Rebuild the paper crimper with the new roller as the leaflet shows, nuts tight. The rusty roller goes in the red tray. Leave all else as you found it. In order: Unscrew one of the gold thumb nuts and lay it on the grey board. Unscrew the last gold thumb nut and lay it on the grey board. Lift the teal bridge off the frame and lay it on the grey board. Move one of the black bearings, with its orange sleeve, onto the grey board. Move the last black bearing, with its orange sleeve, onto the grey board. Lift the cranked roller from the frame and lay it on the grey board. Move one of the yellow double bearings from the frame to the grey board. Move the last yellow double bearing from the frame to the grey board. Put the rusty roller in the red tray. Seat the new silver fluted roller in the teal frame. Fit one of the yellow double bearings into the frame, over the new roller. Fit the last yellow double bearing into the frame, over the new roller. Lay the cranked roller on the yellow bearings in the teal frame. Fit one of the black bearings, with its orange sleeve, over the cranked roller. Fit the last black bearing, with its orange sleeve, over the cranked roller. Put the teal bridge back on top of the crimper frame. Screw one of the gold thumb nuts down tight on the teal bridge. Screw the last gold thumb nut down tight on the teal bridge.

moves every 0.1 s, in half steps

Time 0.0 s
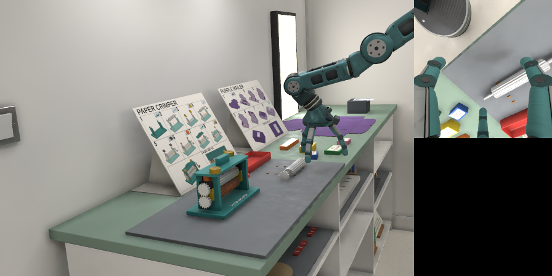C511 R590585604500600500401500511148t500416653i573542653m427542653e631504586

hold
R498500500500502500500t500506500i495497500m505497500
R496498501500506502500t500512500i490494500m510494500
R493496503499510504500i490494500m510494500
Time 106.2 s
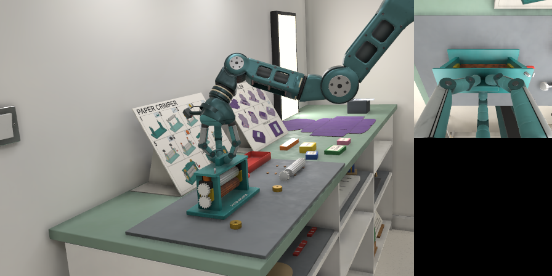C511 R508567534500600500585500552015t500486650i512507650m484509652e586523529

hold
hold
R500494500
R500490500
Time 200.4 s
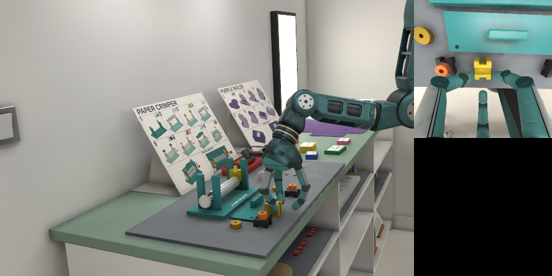C511 R545591505500600500584500554041t500472652i525514652m475514652e625539516

hold
hold
Rt500505500i496498500m504498500
hold
Rt500505500m504498500
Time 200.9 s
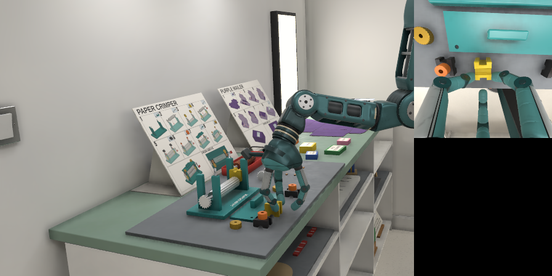C511 R545591505500600500584500554034t500475653i523513652m478513652e625540516

Ri499499500m504498500
Rm501499500
Rt500504498i494497498m505497498
Rt500508497i490494496m508495496
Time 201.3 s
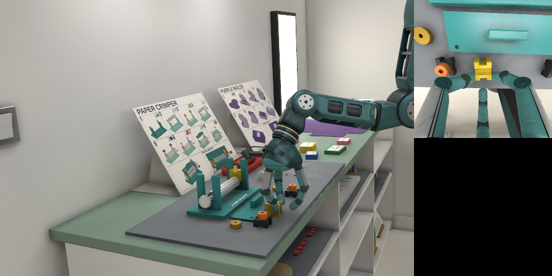C511 R545591505500600500584500554030t500477652i522513652m482511652e625540516

Rt500509496i488493495m509495495
hold
Rt500509496i488493495m504498498
Rt500509497m502499500
hold
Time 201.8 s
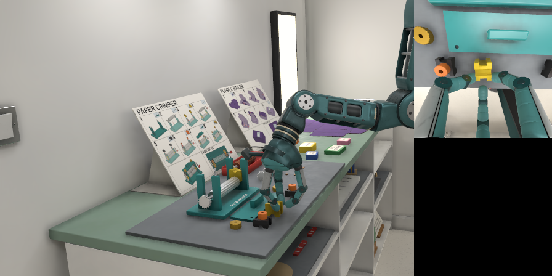C511 R545591505500600500584500554023t500477652i521512652m489506647e625540516

hold
R500490500
R500480500
R500466500
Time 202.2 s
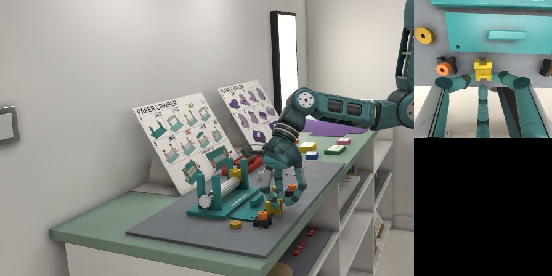C511 R545589505500600500584500554022t500477652i521512652m490506648e625539516

R496454499
R489442502
R483432503
R468424507
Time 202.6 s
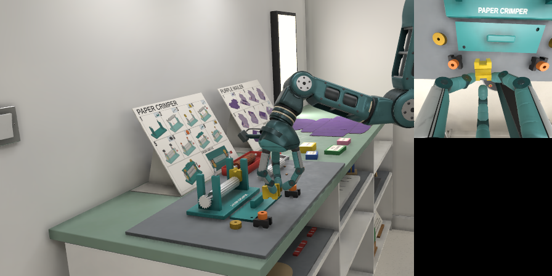C511 R543578505500600500584500554022t500477652i521512652m490506648e621539516

R454422509500502500500
R435428512
R422436516
R412450518502500502500
